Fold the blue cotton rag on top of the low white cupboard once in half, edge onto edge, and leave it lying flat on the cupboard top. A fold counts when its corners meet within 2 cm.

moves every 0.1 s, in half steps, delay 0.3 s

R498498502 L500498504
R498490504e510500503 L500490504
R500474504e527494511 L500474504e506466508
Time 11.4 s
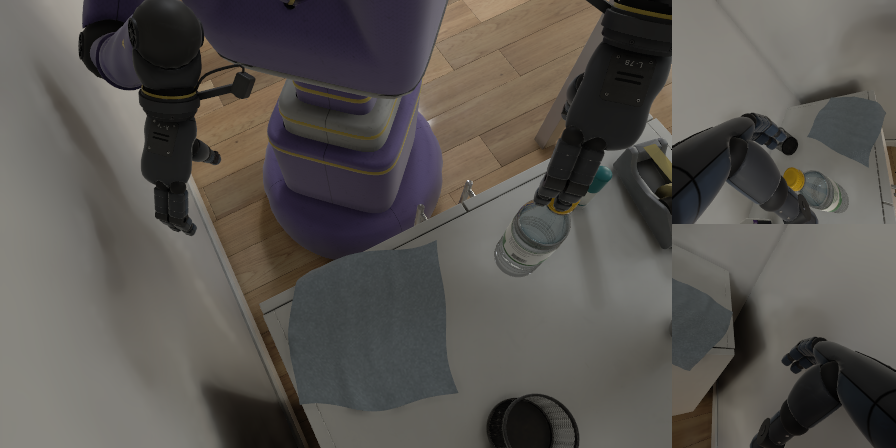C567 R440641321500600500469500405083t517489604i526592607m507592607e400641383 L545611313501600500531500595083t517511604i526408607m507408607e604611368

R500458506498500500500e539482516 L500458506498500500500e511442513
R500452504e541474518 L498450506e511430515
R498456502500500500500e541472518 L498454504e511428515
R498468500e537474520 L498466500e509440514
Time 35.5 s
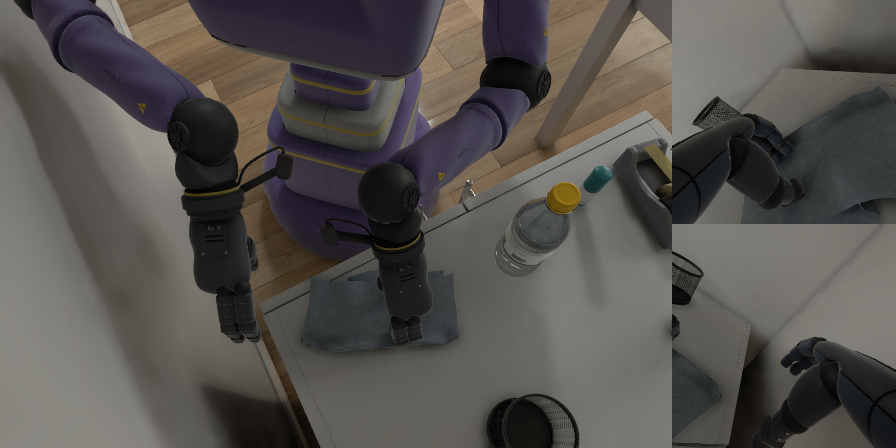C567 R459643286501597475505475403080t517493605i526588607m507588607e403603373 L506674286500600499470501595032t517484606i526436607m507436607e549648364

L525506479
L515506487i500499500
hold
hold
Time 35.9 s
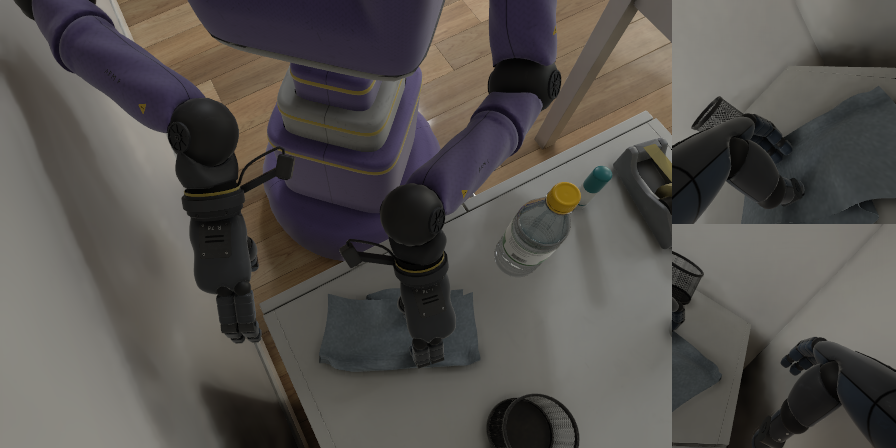C567 R459644286501597475505475403080t517493605i526588607m507588607e403603373 L512674280500600500470500595032t517483606i526435606m507435606e551646362

Lm500499501
L502504504i500499501
R500488502e506500504 L502496504e496492502
R500476504e513504511 L502482504e488484507
R500462504e519498517 L500466502t500501500i500501500e481472511
R498454506e521490517 L498452502498500500500m500501499e478464509
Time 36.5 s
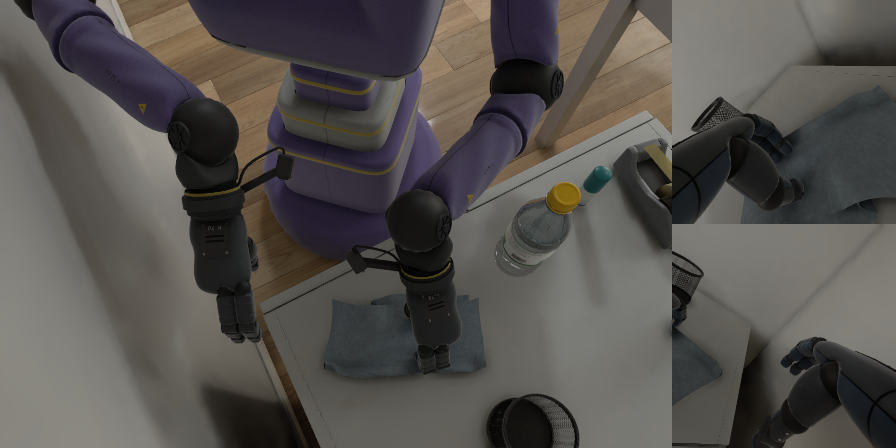C567 R459643286501597475505475403080t517493605i526588607m507588607e403603373 L513674279500600499470501595032t517483605i526435607m507435607e551645362

R498442504e523480515 L498440502e478460507
R498450504e523476513 L498448504e480460505
R498458502e521472513 L500456502m500501500e484458505
R500460502e519470511 L500458502e486458505
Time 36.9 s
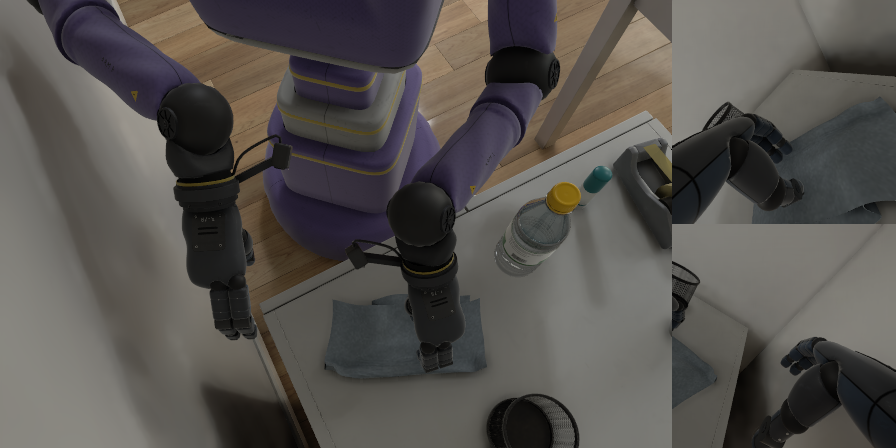C567 R459633287501597475505475403080t517493605i526588607m507588607e406601376 L513664279500600499470501595033t517484605i526435607m507435607e547638364

R500458504e519470511 L498456502e486458503
R498460504e519470511 L498458502e486458503
R498460504e518466509 L498460502e486458505
R500458504e518464509 L500458502e486456505
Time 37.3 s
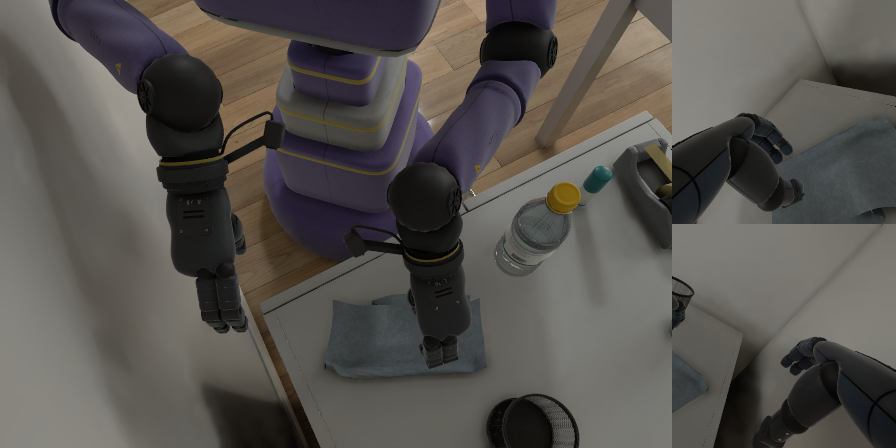C567 R460625286501597475505475403080t517493605i526588607m507588607e410595379 L513656279500600499470501595032t517484605i526436607m507436607e545629366

R498456502e520464509 L500456502e486456505
R498458502e520466509 L498458504e486456503
R498460504e522468509 L498460504e484458505
R498468504e523468511 L500466502e482458507
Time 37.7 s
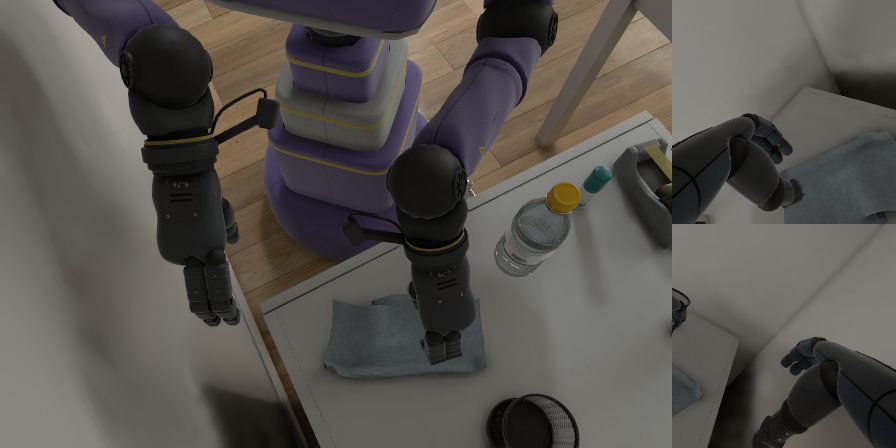C567 R459616286501597475505475403080t517493605i526588607m507588607e414588381 L513648279500600499470501595032t517484605i526436607m507436607e542620367

R500480504500500500500e522478509 L500478502e482468505
Re518494505 L498490502500500500500e486486503
R498498502 Le492498498
hold
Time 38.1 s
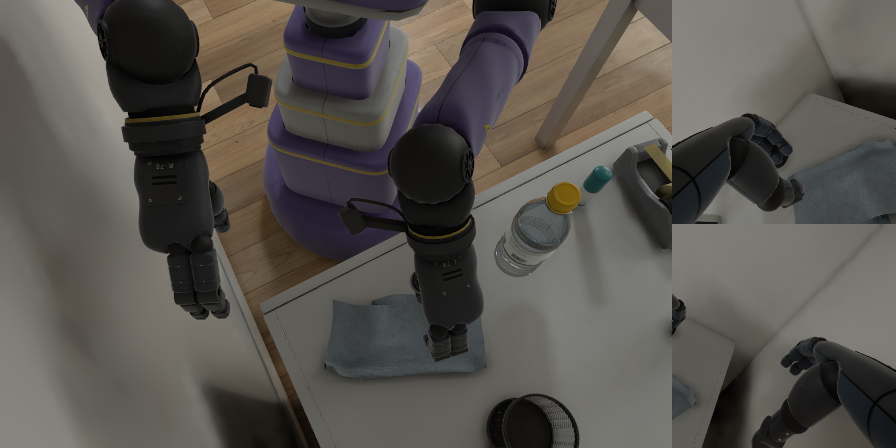C567 R459608286501597475505475403080t517493605i526588607m507588607e418582384 L513640279500600499470501595032t517484605i526436607m507436607e539612369

hold
hold
L496500506500508500500t500508500i500492500m500492500e512498495
L492508508500516500500t500515500i500485500m500485500e520500499
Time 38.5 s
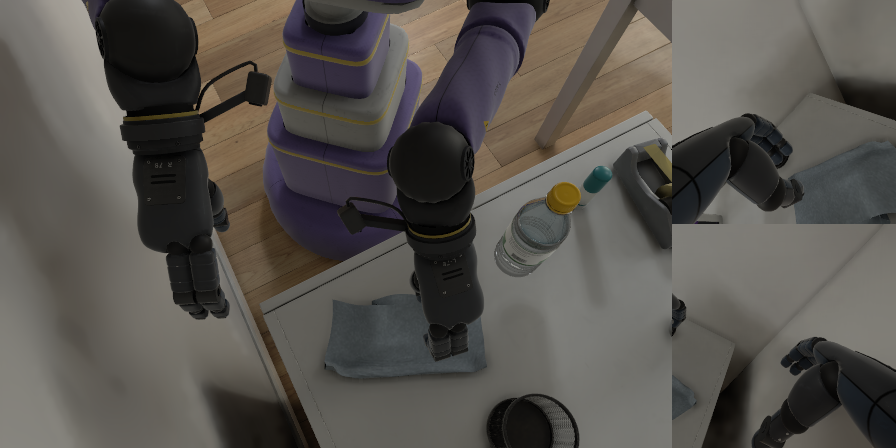C567 R459609286501597475505475403080t517493605i526588607m507588607e419582384 L513640279500600500470500595032t517484605i526436607m507436607e538612369

L490514509500524500500
L487516511500532500500
L485518513500534500500
L485520513498534500500
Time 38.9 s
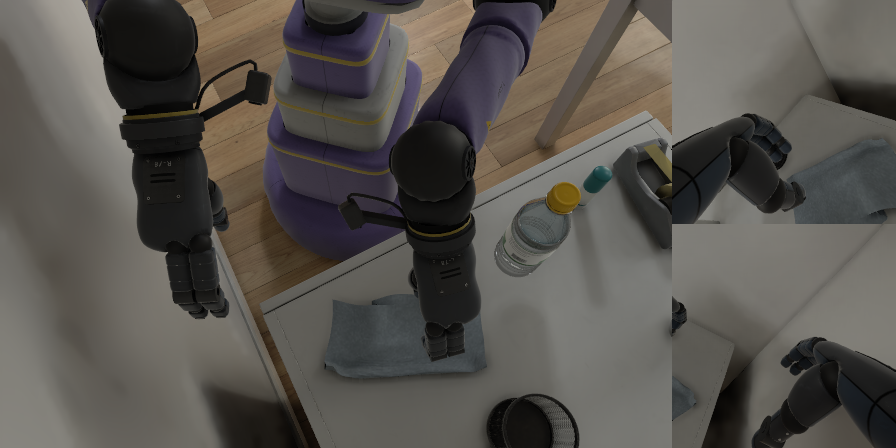C567 R459609286501597475505475403080t517493605i526588607m507588607e419582384 L512642280500600500478500598051t517493606i526426607m507426607e542612370

L485520511498534500500
L485520511500536500500
L485520511500536500500
L485520513500534500500
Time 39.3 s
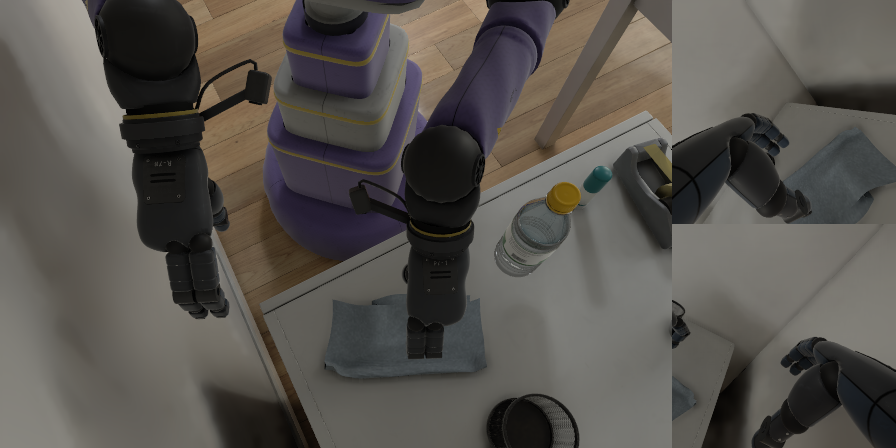C567 R459609286501597475505475403080t517493605i526588607m507588607e419582384 L509647282500600499507501600062t517499605i526421607m507421607e546613371

L485520513500534500500
L485520513500534502500
L485518511500534502500
L485518511500534500500
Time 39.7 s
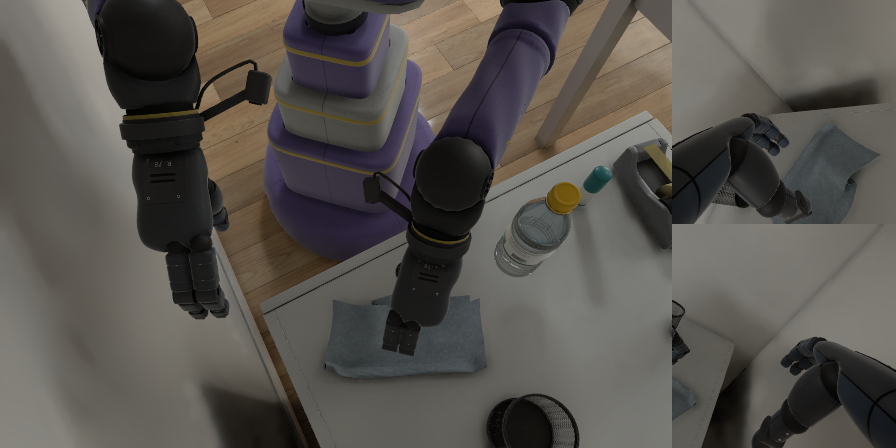C567 R459609286501597475505475403080t517493605i526588607m507588607e419582384 L506652284501600500530500596062t517499605i526421607m507421607e550612371

L485518511498536500500
L485520511498536500500
L485520511500534500500
L485520513500534500500
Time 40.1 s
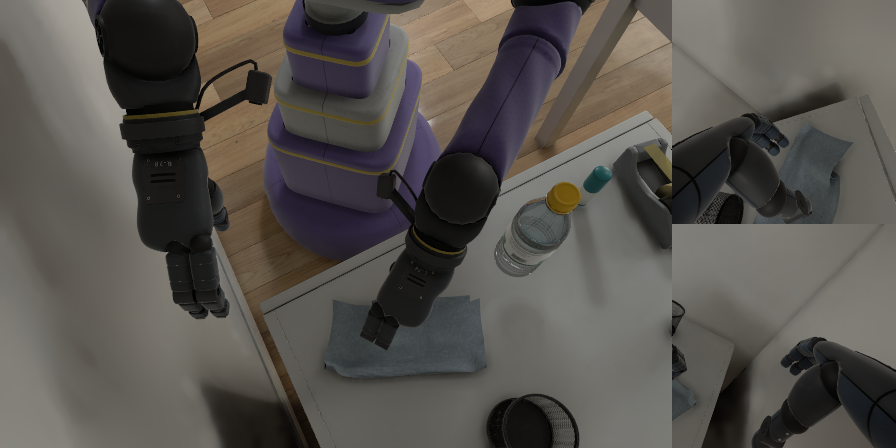C567 R459609286501597475505475403080t517493605i526588607m507588607e419582384 L503657286500600500553500585062t517499605i526421607m507421607e552611369

L485520513500534500500
L485518511500534500500
L483518511500534500500
L485516511498532500500
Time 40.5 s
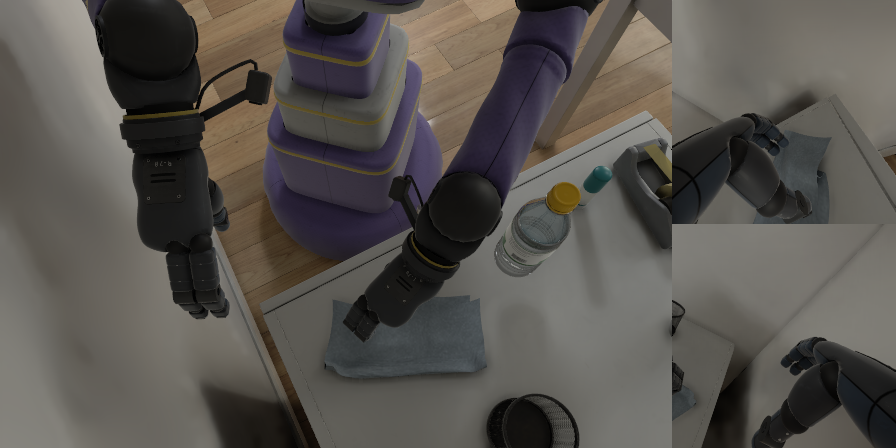C567 R459609286501597475505475403080t517493605i526588607m507588607e419582384 L500662288500600500574500568062t517499605i526421607m507421607e551609366

L489512511498526500500
L492508508500518500500
L494504506500510500500
hold
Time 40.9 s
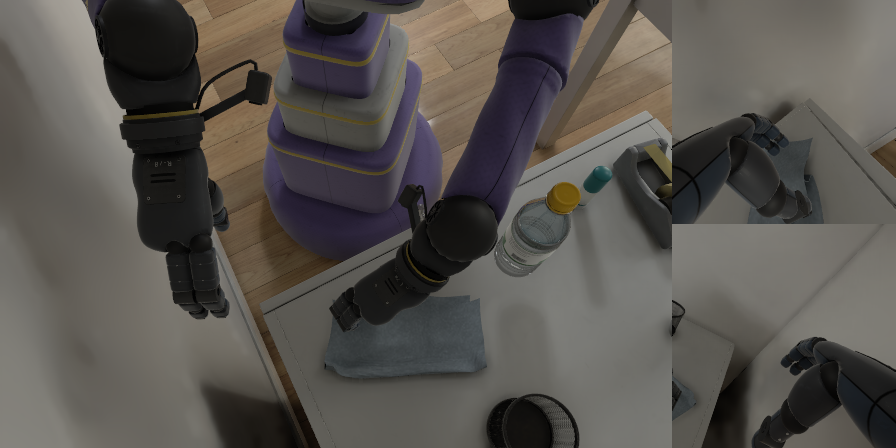C567 R459609286501597475505475403080t517493605i526588607m507588607e419582384 L496667289500600500589501546062t517499605i526421607m507421607e548607363

hold
hold
hold
hold
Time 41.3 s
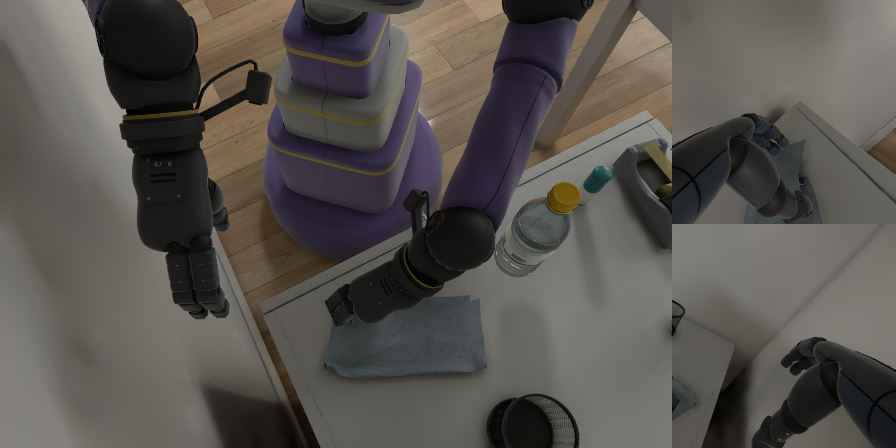C567 R459609286501597475505475403080t517493605i526588607m507588607e419582384 L496668290499600500591501542062t517499605i526421607m507421607e546606362

L502496504
hold
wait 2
L502508500498500502500
L504518500496500506500
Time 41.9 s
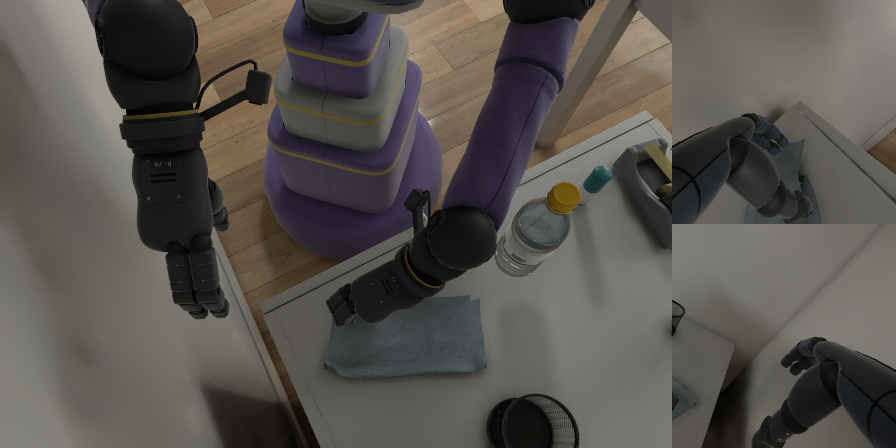C567 R459609286501597475505475403080t517493605i526588607m507588607e419582384 L496668290499600500591501542062t517499605i526421607m507421607e547606362

L504520500
L504518502498500502500
L500516502
L498514504
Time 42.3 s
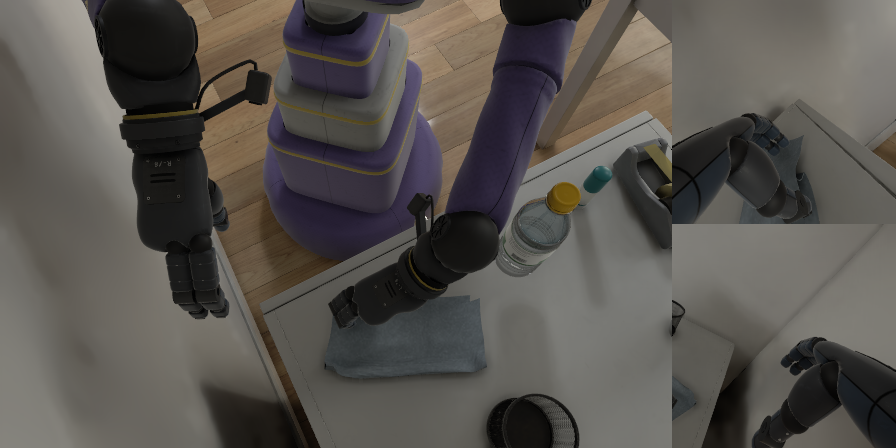C567 R459609286501597475505475403080t517493605i526588607m507588607e419582384 L497672289497600498591504542062t517499605i526421607m507421607e545606362

L498506504
hold
Lt500498501
hold
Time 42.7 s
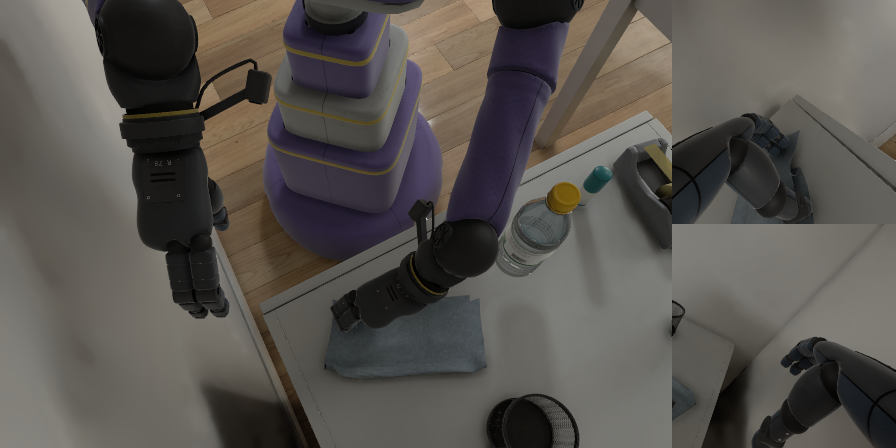C567 R459608286501597475505475403080t517493605i526588607m507588607e419582384 L497674289496600498591504542063t517500605i526421607m507421607e544606362

Lt500500501i500497500m500497500
L500506504
L498506504t500503500i500495500m500495500
L498506504
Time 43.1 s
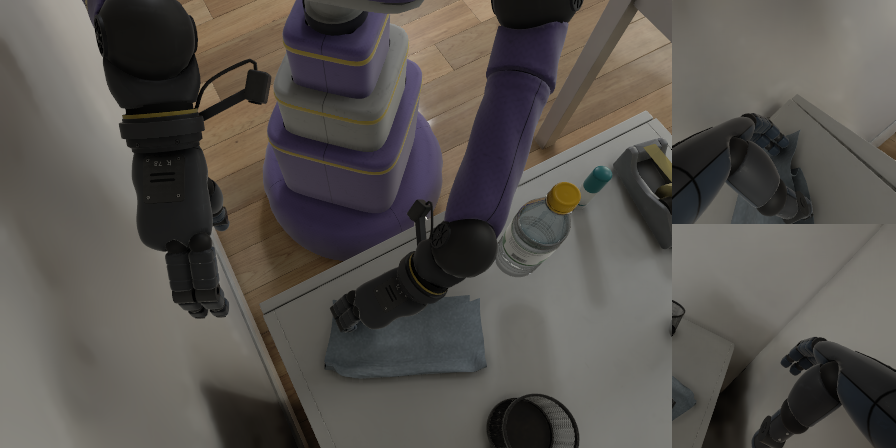C567 R459608286501597475505475403080t517493605i526588607m507588607e419582384 L497674289497600498591504542064t517500606i526421607m507421607e543606361

L498506504t500504500i500495500m500495500
L498506504t499504500
L496504504t499506499i500495500m500495500
L496504504500500500500
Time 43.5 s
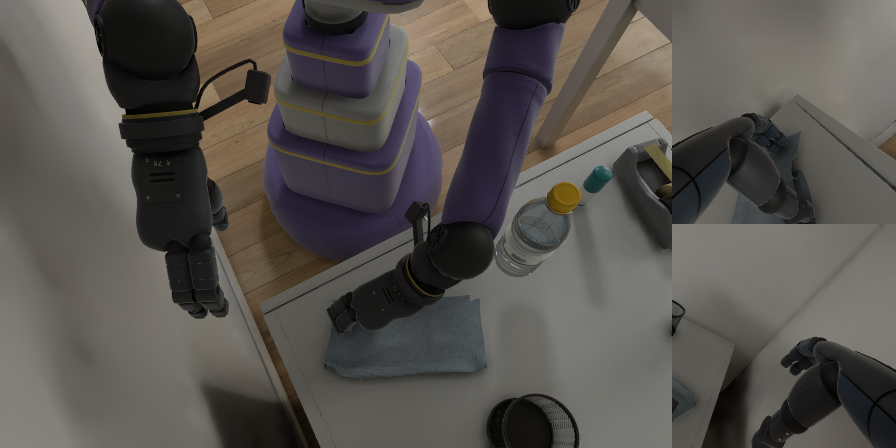C567 R459608286501597475505475403080t517493605i526588607m507588607e419582384 L495674288497600498591504542075t517505606i526415607m507415607e542605361

L498504504t500504499
Lt500502499
hold
Lt500494502i500504500m500502500
